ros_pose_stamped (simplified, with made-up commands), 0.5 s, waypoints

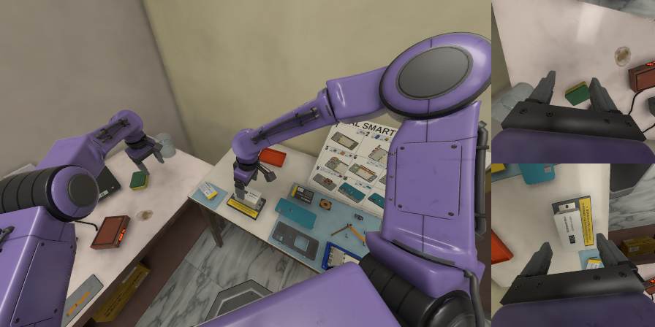R 451 -136 121, 0 0 -100, -67 74 0, 85. L 679 206 107, 0 0 -100, -67 74 0, 65. Base. Head -18 48. Camera 125 -24 629, 64 -21 -74, -31 -95 0
right_pose: {position: {x: 0.4509, y: -0.1363, z: 0.1211}, orientation: {x: -0.358, y: 0.934, z: -0.002, w: 0.001}}
right_gripper: {position: 0.0850}
left_pose: {position: {x: 0.6789, y: 0.2061, z: 0.1066}, orientation: {x: 0.362, y: -0.932, z: 0.002, w: 0.001}}
left_gripper: {position: 0.0650}
base: {forward: 0.0000, left: 0.0000, turn_left: 0.000}
head: {pan: -0.314, tilt: 0.838}

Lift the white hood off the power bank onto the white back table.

right_pose: {position: {x: 0.4528, y: -0.1401, z: 0.0605}, orientation: {x: -0.361, y: 0.933, z: 0.001, w: 0.001}}
left_pose: {position: {x: 0.6795, y: 0.2061, z: 0.1064}, orientation: {x: 0.362, y: -0.932, z: 0.002, w: 0.000}}
